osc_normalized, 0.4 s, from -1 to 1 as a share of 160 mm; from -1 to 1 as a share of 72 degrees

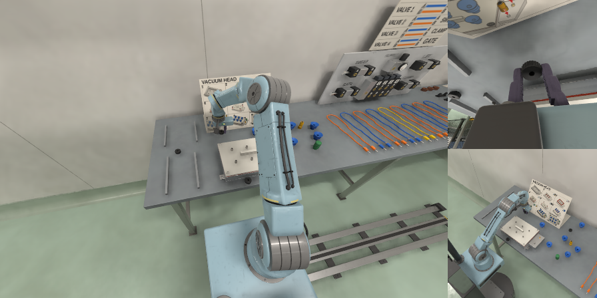R 644 62 54, 0 0 -100, -8 -100 0, 29. Base. Camera 17 168 624, 65 -14 -75, -21 -98 0

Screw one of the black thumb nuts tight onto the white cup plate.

[-0.202, -0.357, 0.175, 0.000, -0.002, 0.399, 0.42, 0.000, 0.000, 0.000]
